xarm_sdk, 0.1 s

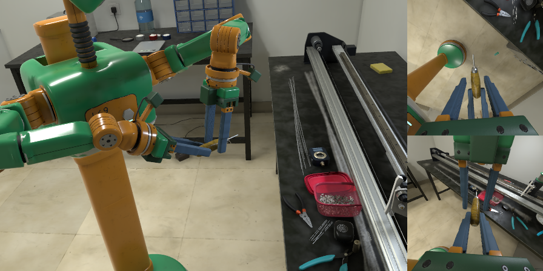R 348 101 230, 8 84 -53, 100 -9 1, 19. L 350 138 231, -1 -20 -98, 100 -8 1, 42. Camera 887 -262 661, -70 49 -52, 61 79 -9
right.set_servo_cartesian([348.1, 100.6, 229.6, 179.2, -57.7, 85.4])
right.set_gripper_position(206)
left.set_servo_cartesian([350.5, 137.9, 231.2, 179.6, 11.8, 85.2])
left.set_gripper_position(446)

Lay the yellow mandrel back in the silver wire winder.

right.set_servo_cartesian([348.1, 100.7, 229.6, 179.2, -57.8, 85.2])
right.set_gripper_position(2)
left.set_servo_cartesian([350.3, 138.0, 231.0, 179.7, 11.8, 85.2])
left.set_gripper_position(21)
